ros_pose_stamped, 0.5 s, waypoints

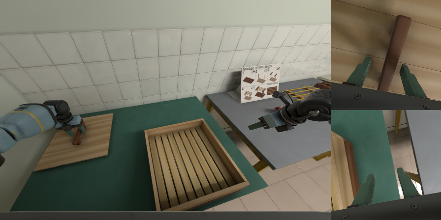R 467 -410 1019, 40 10 -91, 27 -96 1, 45. L 553 532 849, -1 1 -100, 25 -97 -1, 59. Base. Head 0 42. Camera 148 0 1404, 74 0 -67, 0 -100 0
right_pose: {position: {x: 0.4674, y: -0.4096, z: 1.0192}, orientation: {x: -0.969, y: -0.133, z: -0.209, w: 0.021}}
right_gripper: {position: 0.0445}
left_pose: {position: {x: 0.5529, y: 0.5318, z: 0.8487}, orientation: {x: -0.992, y: -0.127, z: 0.002, w: 0.006}}
left_gripper: {position: 0.0586}
base: {forward: 0.0000, left: 0.0000, turn_left: 0.000}
head: {pan: 0.000, tilt: 0.734}

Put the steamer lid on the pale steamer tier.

right_pose: {position: {x: 0.4674, y: -0.4095, z: 1.0194}, orientation: {x: -0.969, y: -0.133, z: -0.209, w: 0.021}}
left_pose: {position: {x: 0.5527, y: 0.5318, z: 0.8414}, orientation: {x: -0.992, y: -0.127, z: 0.001, w: 0.006}}
left_gripper: {position: 0.0186}
base: {forward: 0.0001, left: 0.0000, turn_left: 0.000}
